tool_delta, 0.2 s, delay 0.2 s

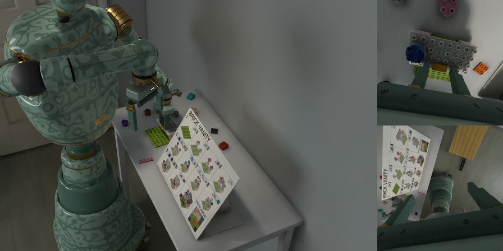R -111 790 1004, 0 100 0, -56 0 -83, 110. L -92 1234 1511, -1 100 -1, 46 0 -89, 41. Base. Camera 1302, 1 63 77, 100 -2 0

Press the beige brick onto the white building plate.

R500500500 L506497444500500488500 B500500500
